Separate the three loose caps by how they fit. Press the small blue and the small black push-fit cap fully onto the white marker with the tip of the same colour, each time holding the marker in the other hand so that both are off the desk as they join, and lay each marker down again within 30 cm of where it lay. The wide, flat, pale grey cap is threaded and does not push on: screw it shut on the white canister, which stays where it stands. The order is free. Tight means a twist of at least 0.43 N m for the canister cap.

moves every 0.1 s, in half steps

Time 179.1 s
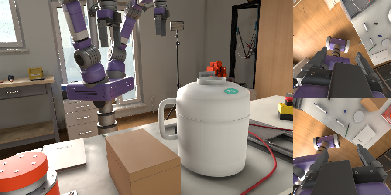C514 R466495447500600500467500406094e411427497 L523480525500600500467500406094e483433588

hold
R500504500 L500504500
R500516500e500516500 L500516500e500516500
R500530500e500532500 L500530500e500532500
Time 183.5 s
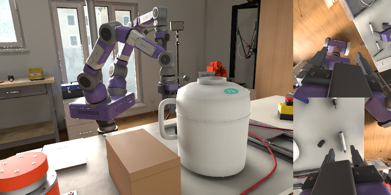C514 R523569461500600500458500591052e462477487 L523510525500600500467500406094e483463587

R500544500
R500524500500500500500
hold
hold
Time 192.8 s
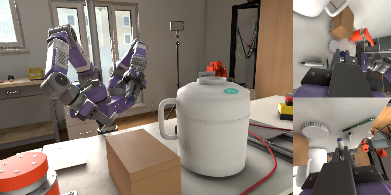C514 R463566422564571531457500590016e413482464 L482545428487552416433433469017e489495550

L468510491495496513500
L472522490498500505500
L484518492
L495506498
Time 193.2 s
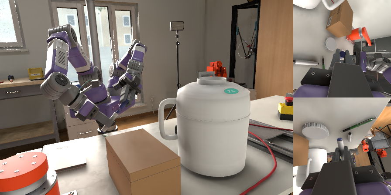C514 R463566421564571531457500590016e413482464 L478548426486550415436430469017e488497548

L500500500500500500500
hold
L500500500
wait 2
L497504499
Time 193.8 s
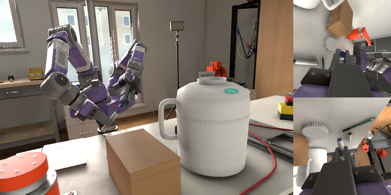C514 R463566421564571531457500590016e413482464 L478548427486550415436429469017e488497548

L496508500
L493508499
L493508499
L492508497
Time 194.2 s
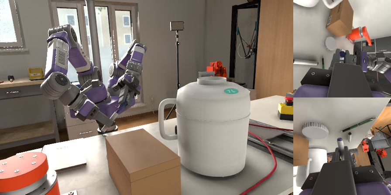C514 R463566422564571531457500590016e413482464 L476550426486550415436430469017e487497548

L492508497
L494508496
L494508496
L495506498
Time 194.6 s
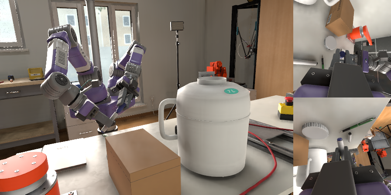C514 R463566421563571531457500590016e413482464 L475552425486550415436430469017e486498546

hold
hold
hold
L497504497
L491510495
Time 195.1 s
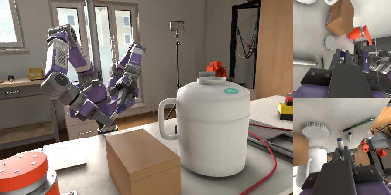C514 R463566422564571531457500590016e413482464 L474552425486550415436430469017e486498546

L490512496
L487514495
L482520494
L480522493
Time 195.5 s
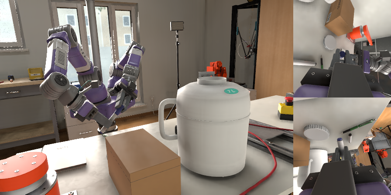C514 R462567421563572530457500590016e413482464 L473554424486549414436429470017e484499545

L486516497
L494508500
L502500504
L506496504
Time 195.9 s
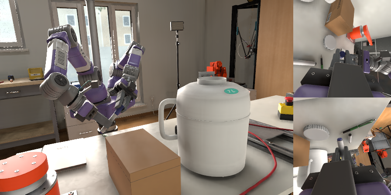C514 R462567421563571530457500590016e413482464 L473553425486550414436429469017e485498545

L506494504
L505494502
hold
hold
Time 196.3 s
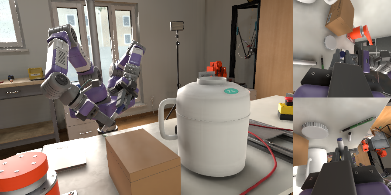C514 R463566422564571531457500590016e413482464 L474552425486550415436430469017e485498546

hold
L501498502500500500535
hold
hold
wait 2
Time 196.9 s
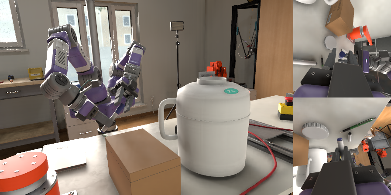C514 R463566421564571531457500590016e413482464 L474552425486550415436430469045e485498546

hold
hold
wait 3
R498516496498500505500 L518482508
R500532494494500511500 L542462517
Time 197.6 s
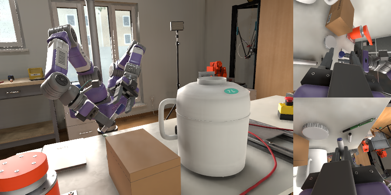C514 R463568421562572530457500590016e414482463 L475551426486550415436430469052e486497547

R517530499489500522500 L566460525503502492500
R535522507486500529500 L580476527508506482500e540502529
R542518509485500532500 L592504523509510470500e538520519
R544518508485500532500 L596536519513512462500e526530505
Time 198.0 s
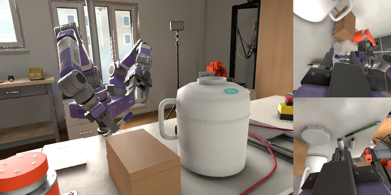C514 R469574422547585523457500590016e420479465 L493546431490556418426440469052e494498553

R544516508484500530500 L590552515513514458500
R545516510484500530500 L590556513515514457500
R545514510485500532500 L590556513515514457500
R544514508485500532500 L585554513514514460500
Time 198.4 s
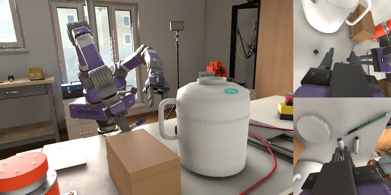C514 R478577424526596513456500590016e431478469 L512558435500566425408470474052e497506551

R542514507484500530500 L574548513511512463500
R540516507486500529500 L563540511509508468500
R533526506488500524500 L552532507507506475500
R526540505490500517500 L538524504508506482500
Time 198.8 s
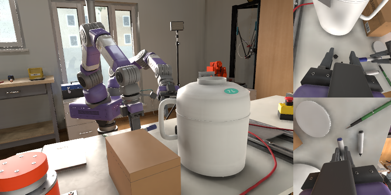C514 R487581425504600503456500590016e445480471 L527567437511570429402495480052e498513549

R514544503495500509500 L520514502504502490500
R504538500
R498522501500500500500
L500500500500500500500
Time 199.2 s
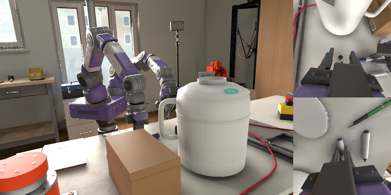C514 R489589426500600500456500590016e450484470 L530569437514571431402500481052e498515548

R500500500
L500500500
R500500500500500500525
hold
hold
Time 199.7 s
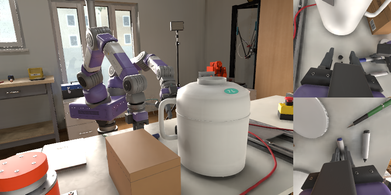C514 R489589426501600500456500590016e450484470 L530569437514571431402500481052e498515548

hold
hold
hold
hold
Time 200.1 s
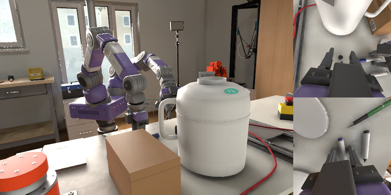C514 R489589426500600500456500590041e450484470 L530569437514571431402500481052e498515548

hold
R500474500500500500511
R499446503
R489436520
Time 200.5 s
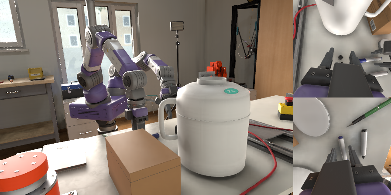C514 R489585426501600500456500590041e448481472 L530569437514571431402500481052e498515548

R475444540
R469464550
R467482552501500502500
R473492544
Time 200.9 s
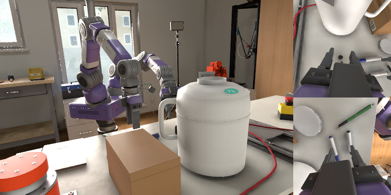C514 R483575436500600500456500590052e441471479 L530569437513571431402500481052e498515548

R479496533
R488498518
hold
R501500502
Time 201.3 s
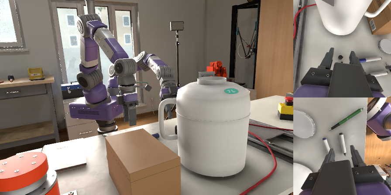C514 R480574440500600500456500590052e438468481 L530569437514571431402500481052e498515548

hold
hold
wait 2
R498522501 L498522501
R497546503 L499544503
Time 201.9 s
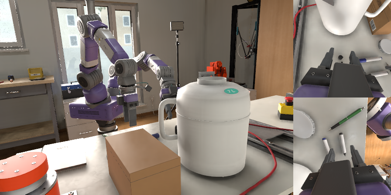C514 R480574441500600500456500590052e438469481 L530569437514571430402500481052e498515548

R499556503 L501556502
R500552500498502501500 L501552502
R498542501 L498544501
R498532501e507516484 L500532500
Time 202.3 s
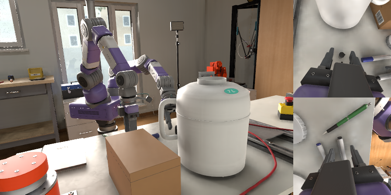C514 R479587441499600500457500590052e443473478 L529581438513571431402500481052e499521547

R500518500e500510489 L500518500
R500506500e500504496
hold
R500500500500500500460 L500500500500500500460
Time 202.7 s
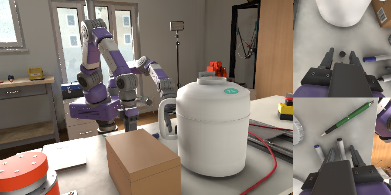C514 R479589441499600499457500590052e444475476 L529584438514571431402500481052e499522547

R500500500500500500460 L500500500500500500460
R500500500500500500460 L500500500500500500460
R500500500500500500461
R500500500 L500500500500500500462
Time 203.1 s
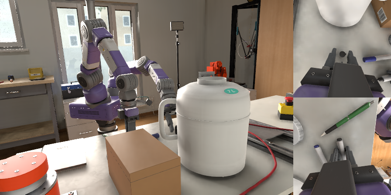C514 R479589441499600499457500590025e444475476 L529584438514571431402500481038e499522547

hold
hold
hold
hold
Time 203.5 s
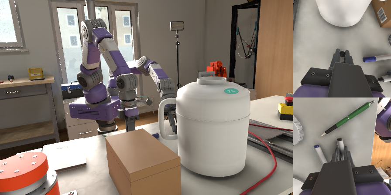C514 R479589441499600499457500590016e444475476 L529584438514571431402500481017e499522547

hold
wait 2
R500476500 L500474500
R502452499501500497500 L498446501499500503500
R508438499504500490500 L493426505497498510500
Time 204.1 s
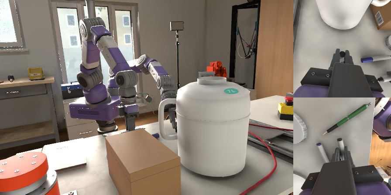C514 R479584441500600500457500590016e441472478 L529578438513570430402499481017e499519548

R514440498508498484500 L488426507495494519500
R518458497512500478500 L485436511491492525500
R522478495515500472500 L481450512491492530500
R524486495514500471500 L483458511490490532500
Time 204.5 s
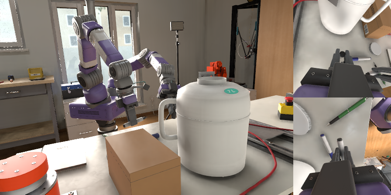C514 R483575441516598508457500590016e433470478 L526564440505568427405481476017e502510553

R526486494512500471500 L482460509490490532500
R524486496512500471500 L481458512489490531500
R524488496514500471500 L483458511489490531500
R524486495515500472500 L483460511491492532500
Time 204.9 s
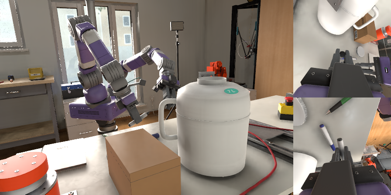C514 R489572440537591517457500590016e429472474 L522555442496562421415457471017e506506560

R524486495515500472500 L483460511491492532500
R522486495513500473500 L483460511491490530500
R519486494511500474500 L482462509490490528500
R516486496510500477500 L476480504490494523500
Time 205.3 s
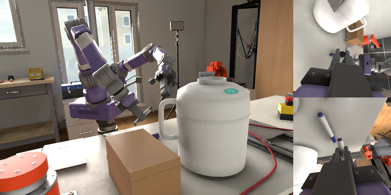C514 R493569438554580526457500590016e426475470 L518546445488554417429437469017e509503566

R514490497509500481500 L471498497492496518500
R512492497507500486500 L470514491496496512500
R510492498506500489500 L474520489
R506496498503500492500 L484516493
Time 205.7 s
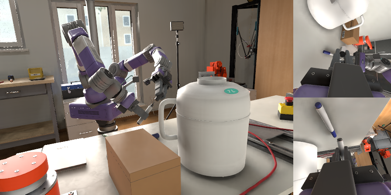C514 R496566438563571530457500590016e425478467 L512548443485550415436429469017e509504566

hold
hold
hold
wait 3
L495500498
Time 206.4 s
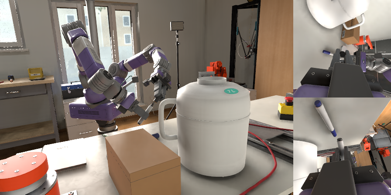C514 R496566438564570531457500590016e425478467 L512548443486550414436429469017e509504566

L490502497
L490506497
L492506497
L492508497
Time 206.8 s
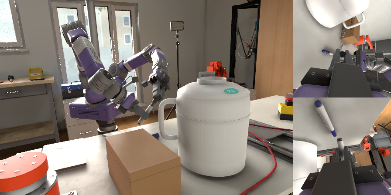C514 R496566438564570531457500590016e425478467 L510549442486550414436429469017e509503565

L492508497
L492510497
L492510497
L494508496
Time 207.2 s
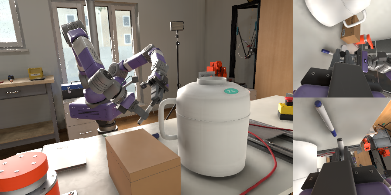C514 R496566438564570531456500590016e425478467 L508551442486550414436429469017e508504564

hold
hold
hold
L496504500
L492510497
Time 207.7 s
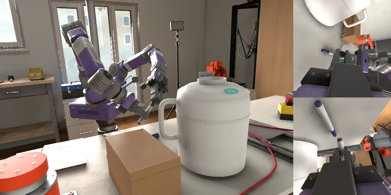C514 R496566438564570531457500590016e425478467 L507552441486550414436429469017e508504564

L489512494
L487514495
L482518494
L480522493
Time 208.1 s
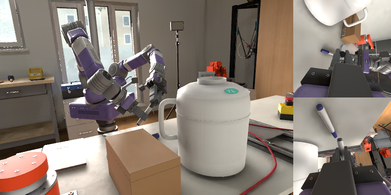C514 R495567437563571530457500590016e425478467 L506553440487549414436429470017e508504563

L485514495
L494506500
L499498503
L504494505
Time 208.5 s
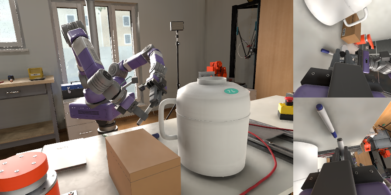C514 R496567437563571530457500590016e425478467 L507553441486550414436429469017e508504563

L505492502
L505494502
L503494501
hold
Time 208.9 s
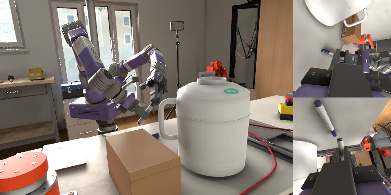C514 R497566438564571531457500590016e425478467 L507552441486550415436430469017e508504563

hold
hold
L501498502498500501535
hold
hold
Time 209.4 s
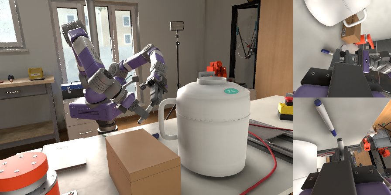C514 R497566438564570531456500590016e425478467 L507552441486550414435430469017e508504563

hold
hold
L500500500501502502500
hold
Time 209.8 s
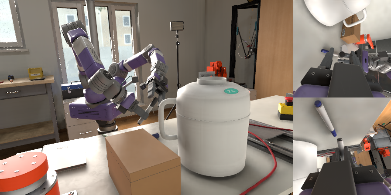C514 R496566438564570531457500590016e425478467 L508552441485550415436429470052e508504564

L500502500
hold
hold
hold
R484516498498500505500 L516482508
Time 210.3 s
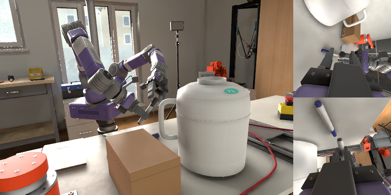C514 R496566438564570531457500590016e425478467 L508552441485550415436429470052e508504564

R470530495495500513500 L534462520502498499500
R469530498491500521500 L548454539507500495500
R473522502486500529500 L550460557513502490500e509466542
R475518508485500532500 L545482579522504485500
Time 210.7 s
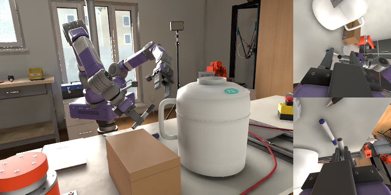C514 R490573437553581526456500590016e426476469 L517543449487555417433434466052e510499571

R475516508485500532500 L532504595530508479540
R474518506485500532500 L524516600533508476540
R474518506485500532500 L520524602535508475540
R474516506485500532500 L521526604536508477540
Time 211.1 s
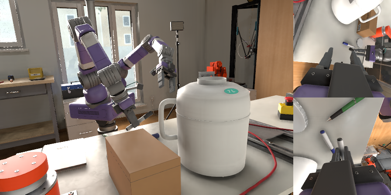C514 R485576439532594516457499590016e430473474 L523546471494574433422455457065e507487581

R474514504485500532500 L520526602536510477529
R474514504485500532500 L520526600535510475500
R476516505484500530500 L519522594533508476500
R481528506486500525500 L517518584530506479500
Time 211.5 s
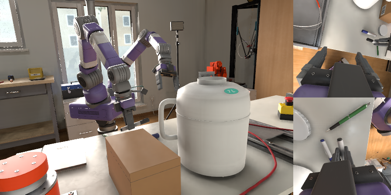C514 R479580440509600504457500590016e436471478 L527551493506588454413482454094e502477588

R486540503491500519500 L514516572525506483500
R492544501 L511514558521506487500e491486515
R498538501499500503500 L509510542517504489500e494490511
R498522501 L505506524e495494504
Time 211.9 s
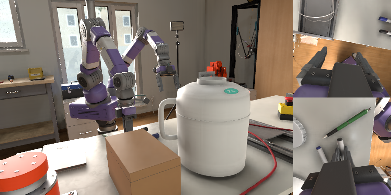C514 R477588440500600500457500590016e443474477 L530554506514594468410499456094e499473592

R500508500
hold
hold
R500500500500500500525
hold
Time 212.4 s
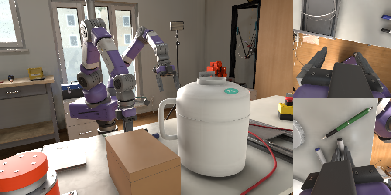C514 R477589440500600500457500590016e443474476 L530554507515594469410500456094e499473592

hold
hold
hold
hold
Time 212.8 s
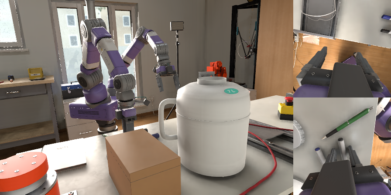C514 R477589440500600500457500590041e443474476 L530554507515594469410500456094e499473592

hold
hold
R500496500 L500496500
R500486500e497488497 L500486500e500488500
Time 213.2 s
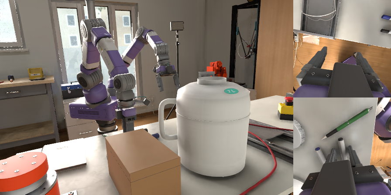C514 R477589440500600500457500590041e443474477 L530554507515594469410500456094e499473592

R500474500e498474496 L498474501e500472500
R500462500e500462500 L500462500e500462500
R500454500e499456503 L500454500e498458501
R500450500e497454503 L500450500e498456501
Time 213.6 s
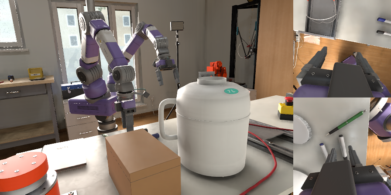C514 R477579440500600500457500590041e442466477 L530544507515594469410500456094e499465592

R500452500e496456502 L500452500e498458501
R500460500e500460500 L500460500e500460500
R500464500e502462499 L500462500e502462499
R502462499e502462499 L500462500e502462499
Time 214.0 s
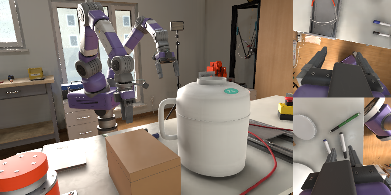C514 R477570440500600500457500590041e442457477 L530535507515594469410500456094e499456592

R500460500e500460500 L500462500e499460498
R500460500e500460500 L500460500e499460498
R500462500e500460500 L500460500e500460500
R500462500e500460500 L500460500e502460499
